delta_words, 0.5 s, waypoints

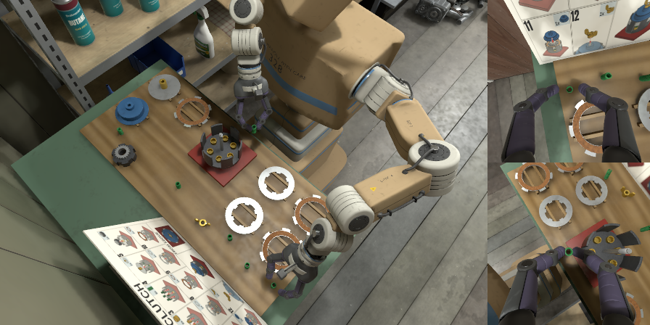R 45 824 519, 11 87 -49, -98 0 -21, 9, tips 0 -13 145, 0 13 146. L 99 892 102, -40 87 -30, -59 0 81, 31, tips 0 24 146, 0 -23 147. Base. Camera 970, 2 90 44, 100 -2 0

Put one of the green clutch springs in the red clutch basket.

R left 61 down 21 near 10 cw 11 close 9t500507498i500490496 L right 0 close 1t500500500i500500500 B500500500
